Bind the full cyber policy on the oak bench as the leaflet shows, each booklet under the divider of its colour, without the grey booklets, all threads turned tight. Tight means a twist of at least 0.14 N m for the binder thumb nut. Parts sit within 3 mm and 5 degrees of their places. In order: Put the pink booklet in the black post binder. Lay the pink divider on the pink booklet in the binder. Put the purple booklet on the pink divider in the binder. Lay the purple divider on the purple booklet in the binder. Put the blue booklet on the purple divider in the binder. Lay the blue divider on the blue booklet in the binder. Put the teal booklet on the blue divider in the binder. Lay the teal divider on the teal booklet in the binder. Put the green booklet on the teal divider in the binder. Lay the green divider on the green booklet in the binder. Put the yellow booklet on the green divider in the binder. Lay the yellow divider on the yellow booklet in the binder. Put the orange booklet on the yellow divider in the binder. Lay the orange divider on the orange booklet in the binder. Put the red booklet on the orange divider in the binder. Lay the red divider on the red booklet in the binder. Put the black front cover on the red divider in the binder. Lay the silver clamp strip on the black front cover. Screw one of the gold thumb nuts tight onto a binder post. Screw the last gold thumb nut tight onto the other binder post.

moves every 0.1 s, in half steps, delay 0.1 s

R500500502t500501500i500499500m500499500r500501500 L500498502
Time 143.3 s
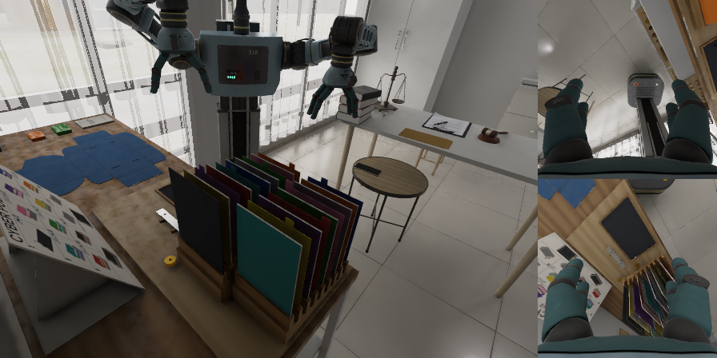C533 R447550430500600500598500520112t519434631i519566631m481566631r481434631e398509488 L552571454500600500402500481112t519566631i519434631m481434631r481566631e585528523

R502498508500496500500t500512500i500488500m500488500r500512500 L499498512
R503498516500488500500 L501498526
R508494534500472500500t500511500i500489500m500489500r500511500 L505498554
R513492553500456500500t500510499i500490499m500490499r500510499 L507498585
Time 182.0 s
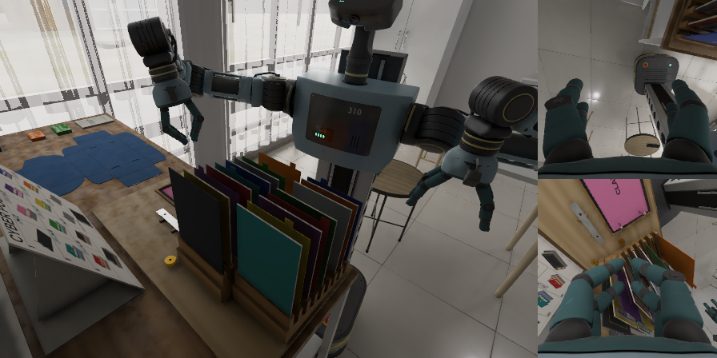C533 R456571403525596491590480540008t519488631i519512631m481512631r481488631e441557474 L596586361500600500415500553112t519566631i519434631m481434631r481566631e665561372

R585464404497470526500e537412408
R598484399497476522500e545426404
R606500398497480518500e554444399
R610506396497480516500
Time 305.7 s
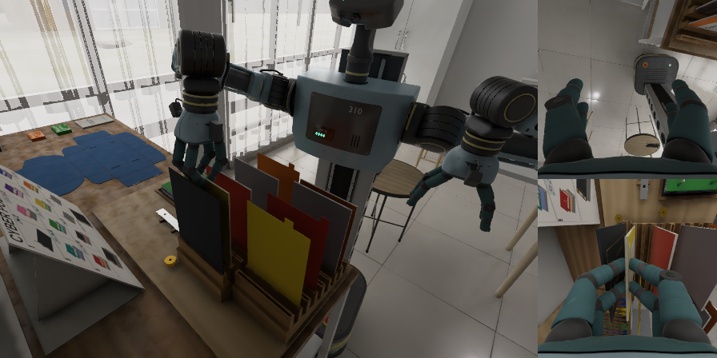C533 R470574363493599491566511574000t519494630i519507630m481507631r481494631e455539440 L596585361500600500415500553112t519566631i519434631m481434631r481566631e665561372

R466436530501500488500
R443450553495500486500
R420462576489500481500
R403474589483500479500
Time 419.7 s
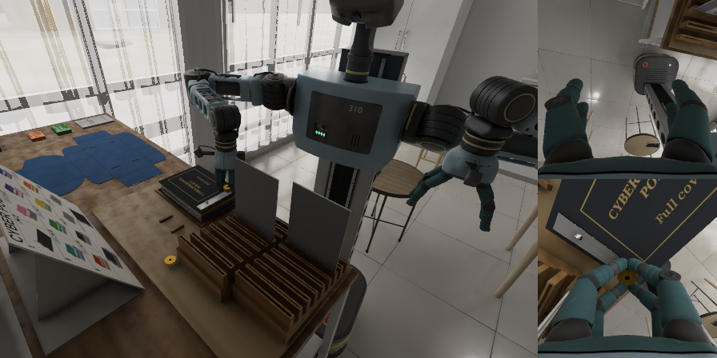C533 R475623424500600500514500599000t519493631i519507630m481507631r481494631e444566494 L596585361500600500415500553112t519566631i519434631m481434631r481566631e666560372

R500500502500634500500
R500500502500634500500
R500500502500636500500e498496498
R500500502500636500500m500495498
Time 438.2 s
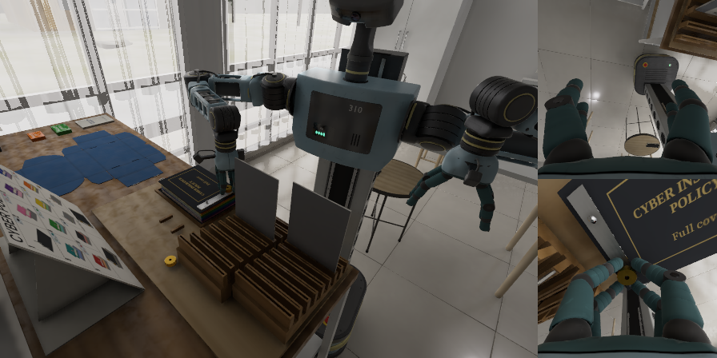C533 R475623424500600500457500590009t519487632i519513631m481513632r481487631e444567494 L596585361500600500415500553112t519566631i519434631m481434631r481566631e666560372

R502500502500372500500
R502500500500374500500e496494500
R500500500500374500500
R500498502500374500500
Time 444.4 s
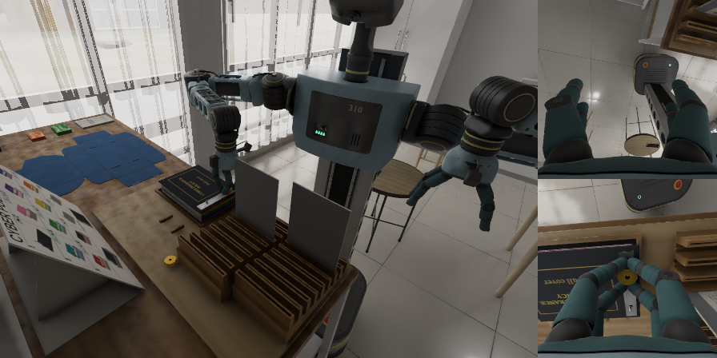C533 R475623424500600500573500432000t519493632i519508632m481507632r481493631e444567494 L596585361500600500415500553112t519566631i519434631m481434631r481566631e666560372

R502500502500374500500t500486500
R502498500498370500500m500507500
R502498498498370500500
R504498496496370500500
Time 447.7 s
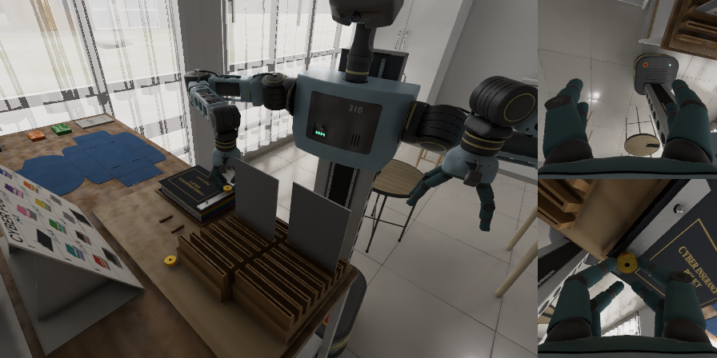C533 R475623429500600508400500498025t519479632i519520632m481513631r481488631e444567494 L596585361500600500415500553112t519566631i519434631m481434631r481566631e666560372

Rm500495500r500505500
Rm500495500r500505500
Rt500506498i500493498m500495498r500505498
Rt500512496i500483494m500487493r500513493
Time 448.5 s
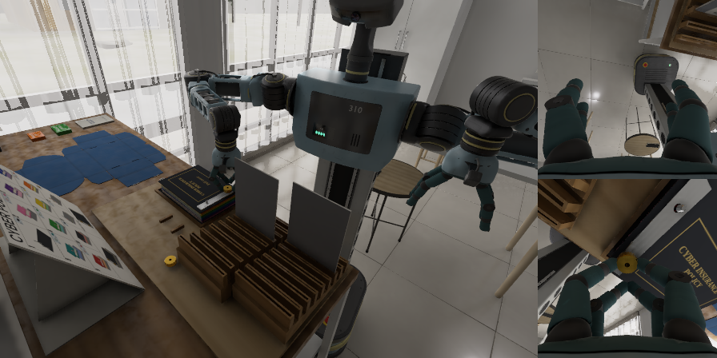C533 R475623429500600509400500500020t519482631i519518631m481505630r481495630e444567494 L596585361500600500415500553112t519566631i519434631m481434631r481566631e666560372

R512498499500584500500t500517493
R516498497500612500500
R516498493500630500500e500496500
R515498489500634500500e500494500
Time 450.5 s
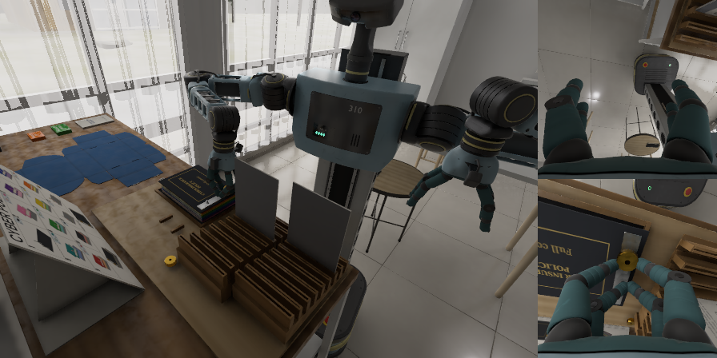C533 R472623419496600492587500450018t518483630i519517631m481505630r481495630e444567494 L596586360500600500415500553112t519566631i519434631m481434631r481566631e666560372

R504498508500508500500
hold
Rt501516494i499474488
Rt501512496i499480492m500483491r500517491
Rt500504499i500493498m500494497r500506497
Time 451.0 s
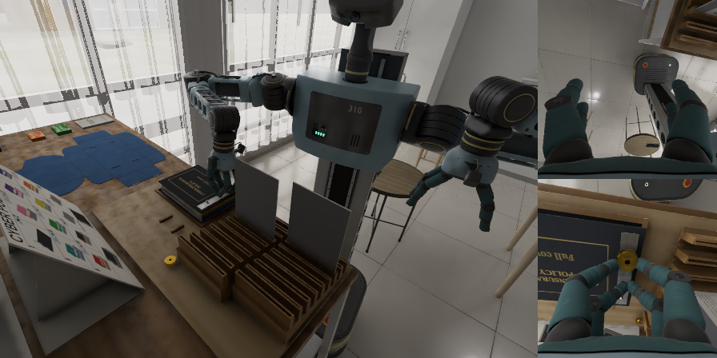C533 R472623420495600492583500444018t518483630i519517631m481506630r481495630e444567494 L596585361500600500415500553112t519566631i519434631m481434631r481566631e666560372

Rt500499500i500501500m500501500r500499500
Rt500497500i500503500m500503500r500497500
Rt500495500i500505500m500505500r500495500
Rt501490500i500509499m500516500r500484500
Rt501493500r500484500
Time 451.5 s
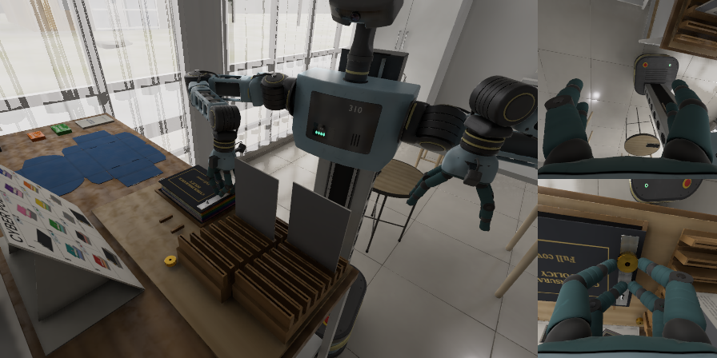C533 R472623421495600493583500444025t517479631i519521631m481509631r481492630e444567495 L596585361500600500415500553112t519566631i519434631m481434631r481566631e666560372

Rt501499500i500502500m500513500
Rr500493500
Rm500503500
R502498502i500498500
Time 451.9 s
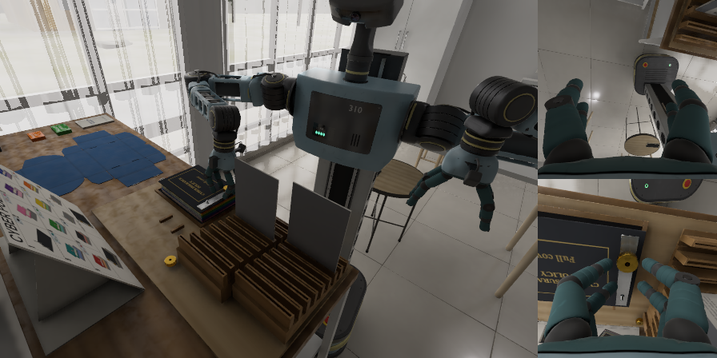C533 R472623420496600493583500445035t518474631i519526631m481523631r481477631e444567494 L596585361500600500415500553112t519566631i519434631m481434631r481566631e666560372

R502494502
R500486500502498500500
R496468496506490498500e495492484
R493452488508478494500e494490472
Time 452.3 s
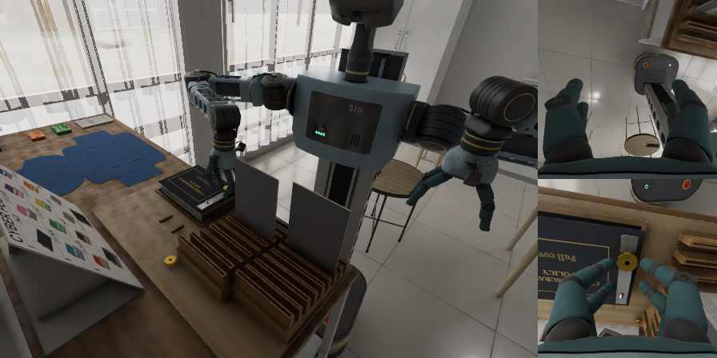C533 R472621420496600494584500445033t518475631i519525631m481524631r481476631e444567494 L596585361500600500415500553112t519566631i519434631m481434631r481566631e666560372

R486452469510452495500e488492457
R477464449510428495500e487498435
R468480432508408498500
R464492424504398500500
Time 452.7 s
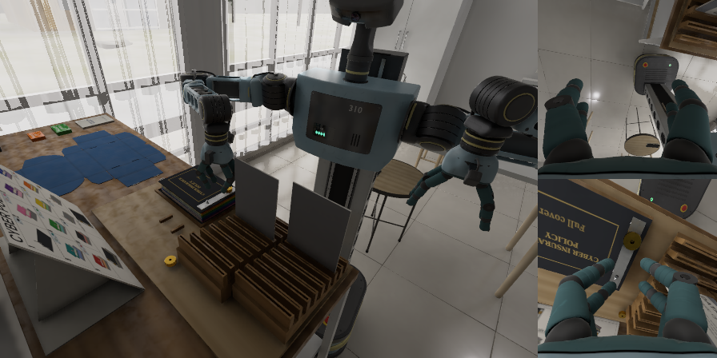C533 R469614414500600499597500474033t518476631i519525631m481524631r481476631e442566487 L596585361500600500415500553112t519566631i519434631m481434631r481566631e665560372

R462498422500392500500
R462500420498392500500
R462500420498392502500
R460500420496392502500
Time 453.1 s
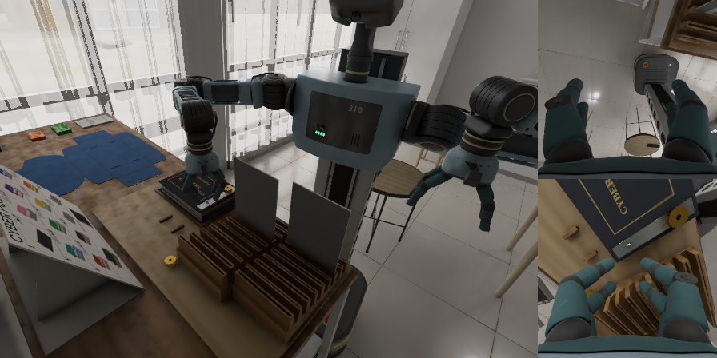C533 R462613400501600501593498538033t518476631i519525631m481524631r481476631e441567474 L596585361500600500415500553112t519566631i519434631m481434631r481566631e666560372

R460500420496390502500
R460500420496390502500
R460500420496390502500
R460500420498392502500
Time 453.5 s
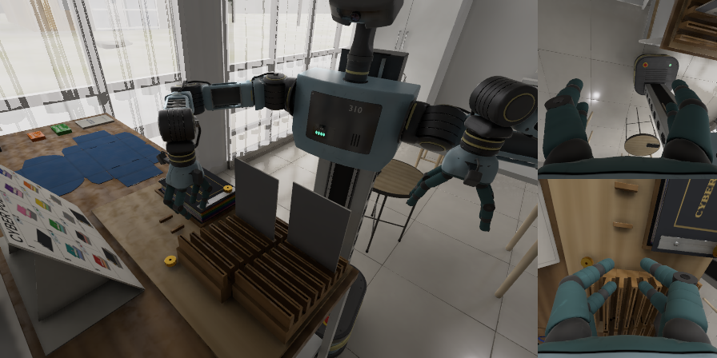C533 R455613386501600501549499587033t518476631i519525631m481524631r481476631e442568462 L596585361500600500415500553112t519566631i519434631m481434631r481566631e666560372

R460500420498392502500e522486429
R460502420496392502500e526484425
R462506424496394502500e532490430
R466516430496400502500
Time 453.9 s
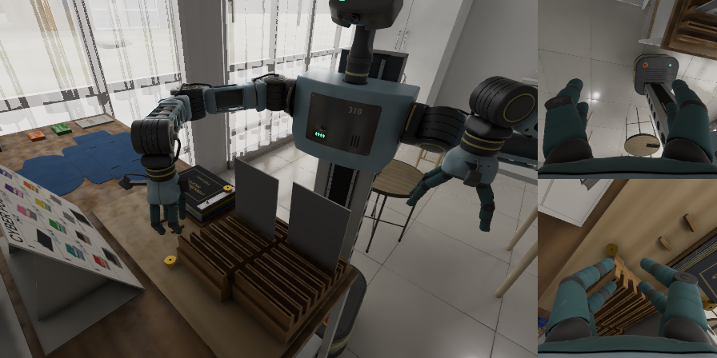C533 R448614371501600501485499599033t518476631i519525631m481524631r481476631e446567448 L596586361500600500415500553112t519566631i519434631m481434631r481566631e665561372

R475544449496414502500
R482570469496430504500
R491572485498452504500
R496558496498470502500
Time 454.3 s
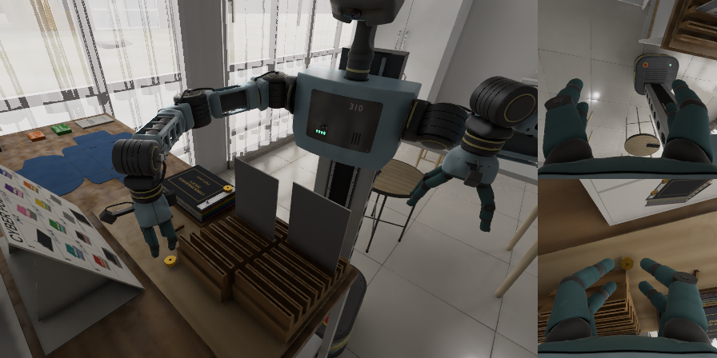C533 R444621362501600501439500579033t518476631i519525631m481524631r481476631e451568439 L596586361500600500415500553112t519566631i519434631m481434631r481566631e666559373

R498534502
hold
hold
R500500502
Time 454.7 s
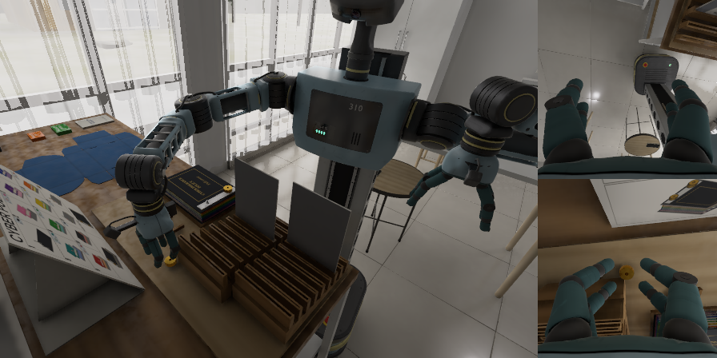C533 R443627362500600500432500573033t518476631i519525631m481524631r481476631e452570438 L596585361500600500415500553112t519566631i519434631m481434631r481566631e666559373

hold
R500502502t500499500i500501500m500501500
R500508502
R500514502
R502524500
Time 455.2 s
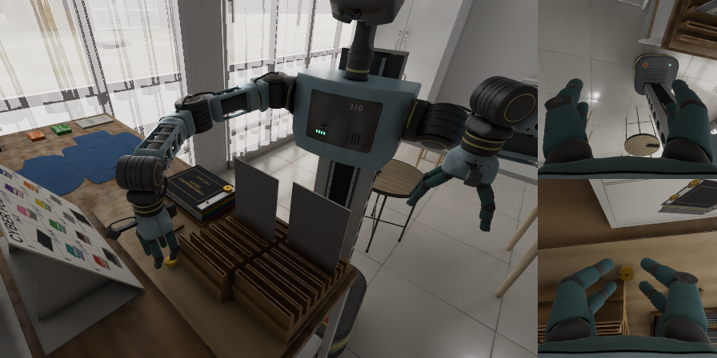C533 R443628362500600500432500573034t518475631i519525631m481525631r481476631e452571438 L596585361500600500415500553112t519566631i519434631m481434631r481566631e666559373

R502530498
R502532500
R502530502
R500524502
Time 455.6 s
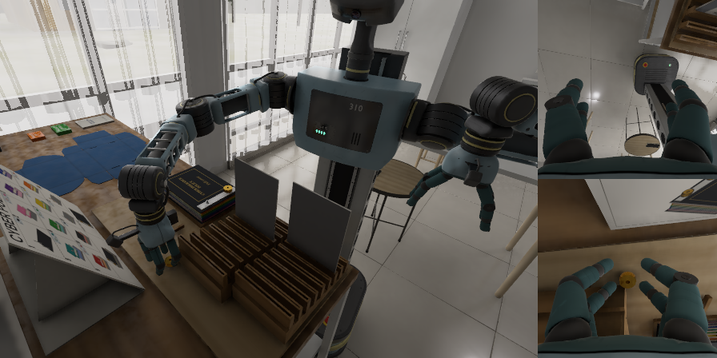C533 R443634361500600501432500573034t518475631i519525631m481525631r481476631e453573437 L596585361500600500415500553112t519566631i519434631m481434631r481566631e666559373

R500518502
R500510502
hold
hold
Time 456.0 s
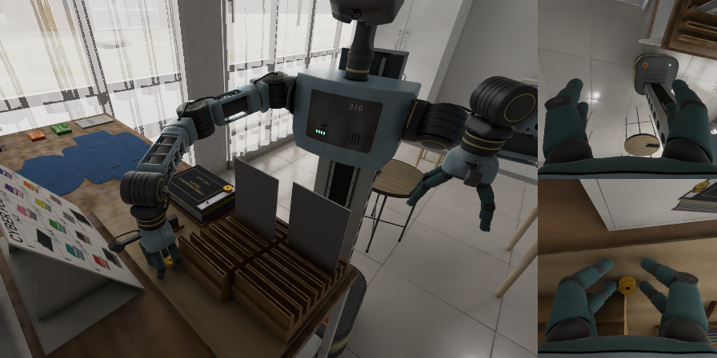C533 R443637361500600500432500573034t518475631i519525631m481525631r481476631e453574437 L596585361500600500415500553112t519566631i519434631m481434631r481566631e666559373

hold
Rt500504500i500495500m500496500r500504500
hold
Rt500504500i500495500m500496500
Rt500504500i500495500m500496500r500504500
Rt500504500i500495500m500496500r500504500
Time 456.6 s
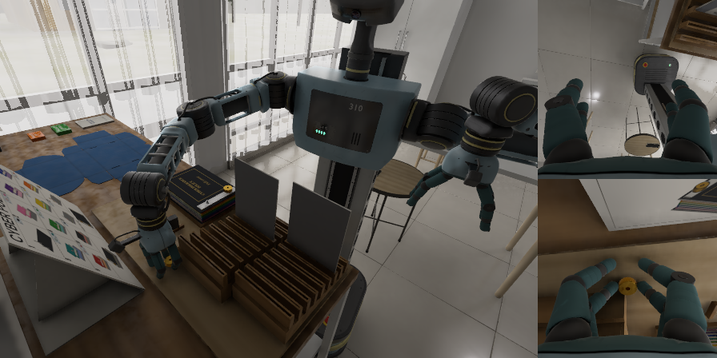C533 R443637361500600500432500573027t518478631i519521631m481522631r481479631e453574437 L596585361500600500415500553112t519566631i519434631m481434631r481566631e666559373

Rt500504500i500495500m500496500
Rt500504500i500495500m500501500r500499500
Rt500504500i500495500m500501500
Rt500504500i500495500r500499500
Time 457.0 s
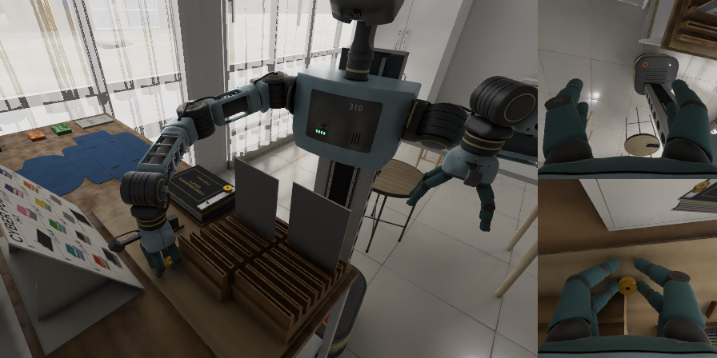C533 R443637361500600500432500573017t518483631i519516631m481520631r481481631e453574437 L596585361500600500415500553112t519566631i519434631m481434631r481566631e666559373

Rt500504500i500495500
Rt500504500i500495500
Rt500504500i500495500
Rt500504500i500495500
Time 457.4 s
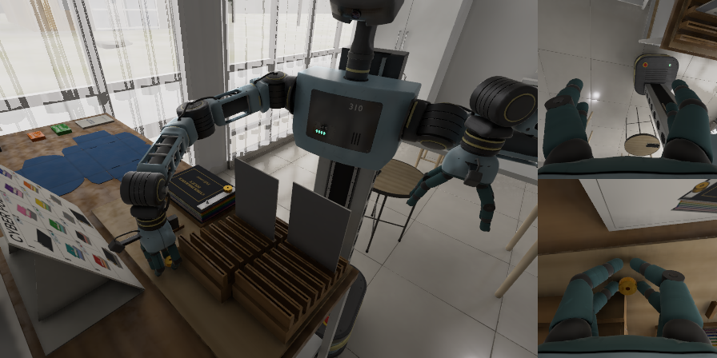C533 R443637361500600500432500573006t518488631i519510631m481521631r481480631e453574437 L596585361500600500415500553112t519566631i519434631m481434631r481566631e666559373

Rt500504500i500495500
Rt500504500
Rt500505500
Rt500502499i500496498m500495499r500504499
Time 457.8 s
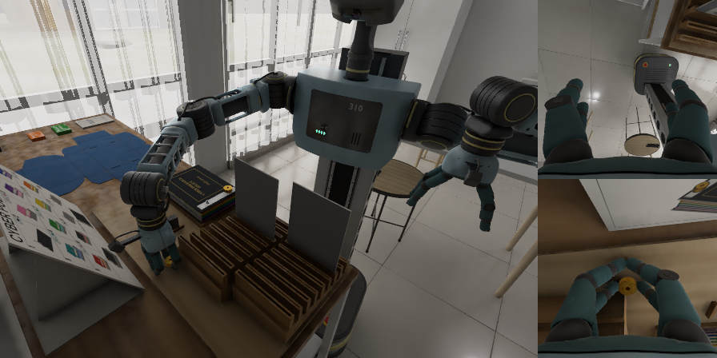C533 R443637361500600500432500573000t518492631i519506631m481521631r481480631e453574437 L596585361500600500415500553112t519566631i519434631m481434631r481566631e666559373

Rt500503498i500493497m500493498r500506498
Rt500503500i500498499m500495500r500504500
Rt500504499i500495498m500497499r500503499
Ri500494498m500496499r500504499
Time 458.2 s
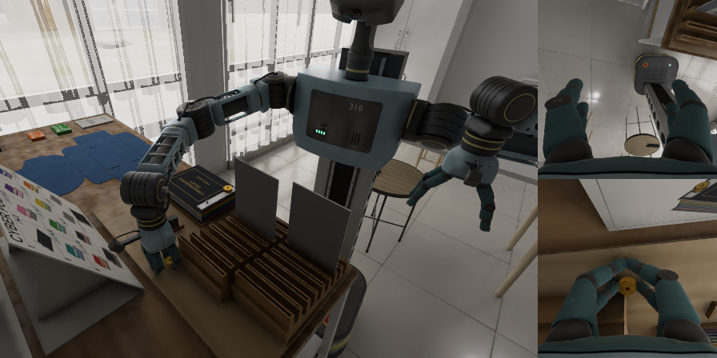C533 R443637361500600500432500573000t518493631i519505631m481519631r481481631e453574437 L596585361500600500415500553112t519566631i519434631m481434631r481566631e666559373

Rt500504498
R498500500
R496500498i500494497
R490498493t500503498
R487498489
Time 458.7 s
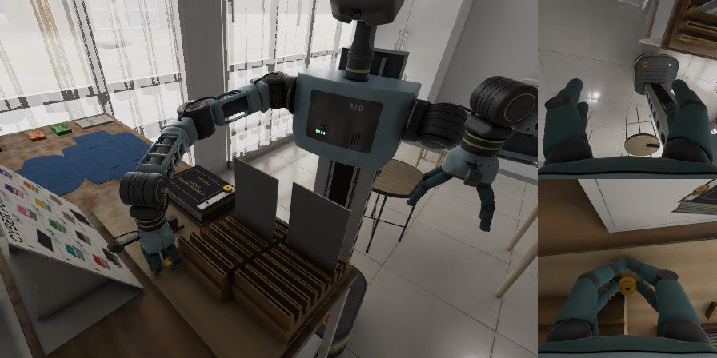C533 R443637361500600500432500573000t518494631i519506632m481519631r481481631e454574437 L596585361500600500415500553112t519566631i519434631m481434631r481566631e666559373

R485498489
R489500489t500503499i500495498
R492498494
R496498498i500496498
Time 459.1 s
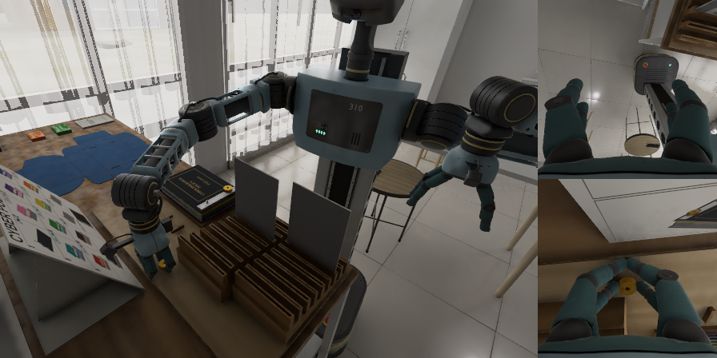C533 R441637359501600501432500573000t518493631i519505631m481519631r481481631e456574434 L596585361500600500415500553112t519566631i519434631m481434631r481566631e666559373

Rt500503499
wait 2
Rt500502499
Rt500500499i500498498r500503499
Rt500493500i500506500m500499500r500500499
Rt500485500i500516500m500503500r500497500
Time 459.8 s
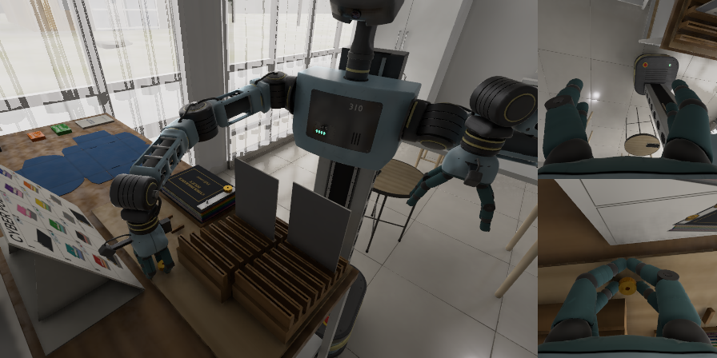C533 R440637358500600500432500573000t518492631i519506631m481519631r481481631e456574433 L596585361500600500415500553112t519566631i519434631m481434631r481566631e666559373

Rt500484500i500518500m500504500r500496500
Ri500514500m500504500
Rt500495500m500502500
hold
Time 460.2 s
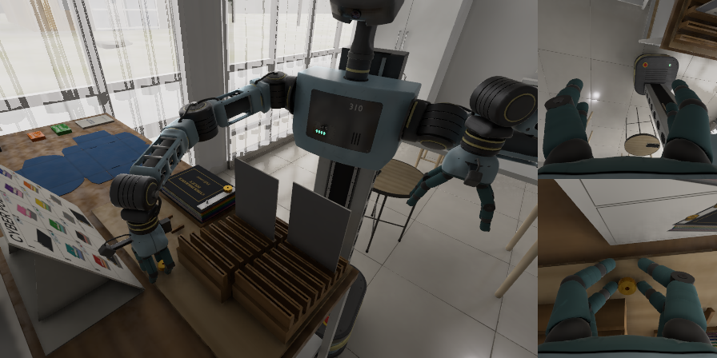C533 R440637358500600500432500573030t518476631i519522631m481523631r481477631e456574433 L596585361500600500415500553112t519566631i519434631m481434631r481566631e666559373

Ri500501500
R502500504t500501500
R506500506i500499500
R509500511
R515498517
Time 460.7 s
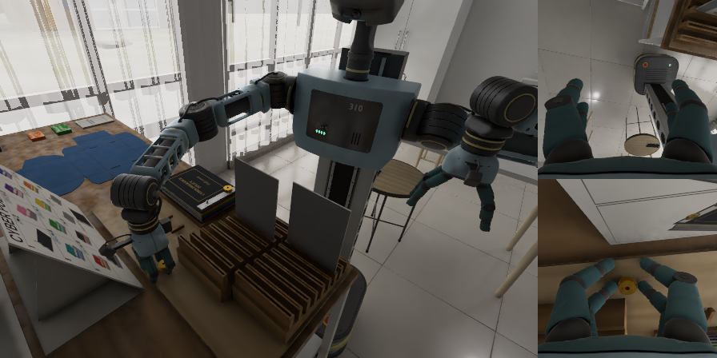C533 R441637358500600500432500573031t518476631i519524631m481523631r481477631e456574433 L596585361500600500415500553112t519566631i519434631m481434631r481566631e666559373

R515498519
R515498517
R509500513
R506500506
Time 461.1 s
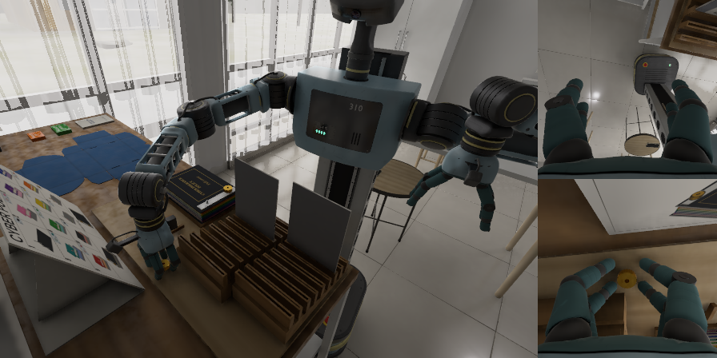C533 R443637361500600500432500573030t518477631i519523631m481523631r481477631e453574437 L596585361500600500415500553112t519566631i519434631m481434631r481566631e666559373

hold
hold
hold
Rt500505500i500495500m500495500r500504500
hold
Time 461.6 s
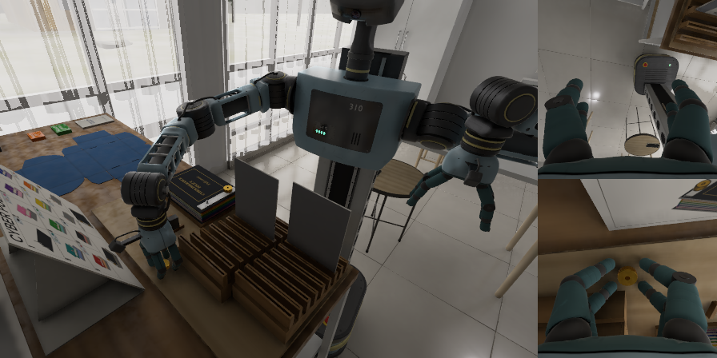C533 R444637361500600500432500573030t518477631i519523631m481523631r481477631e453574437 L596585361500600500415500553112t519566631i519434631m481434631r481566631e666559373

Rt500505500i500495500m500495500
Rt500505500i500495500m500495500r500504500
Rt500505500i500495500m500495500r500504500
Rt500505500i500495500m500495500r500504500
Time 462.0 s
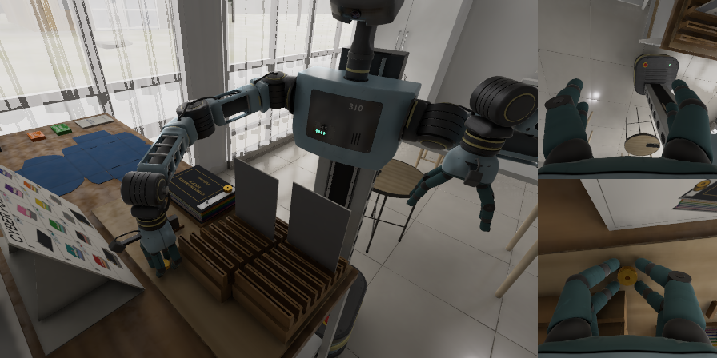C533 R444637361500600500432500573018t518483631i519517631m481517631r481481631e453574437 L596585361500600500415500553112t519566631i519434631m481434631r481566631e666559373

Rt500505500i500495500m500495500r500504500
Rt500505500i500495500m500495500r500504500
Rt500505500i500495500m500495500r500504500
Rt500505500i500495500m500495500r500504500
